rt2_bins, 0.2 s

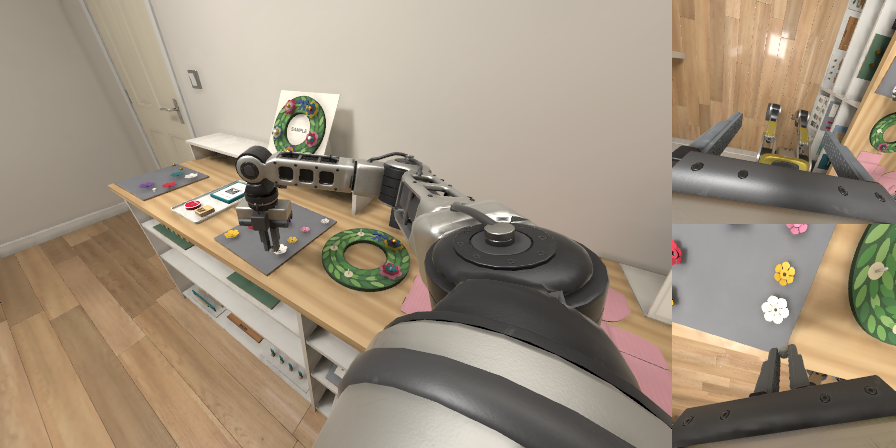R 466 -347 74, 0 1 -100, -86 -50 -1, 13. L 388 106 395, 0 0 -100, 0 -100 0, 110. Base. Head -56 35. Camera 88 -73 446, 46 -68 -57, -83 -56 0

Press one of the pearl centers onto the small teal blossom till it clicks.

0 128 128 128 128 128 128 255 128 128 128 128 128 128 0 120 128 128 128 128
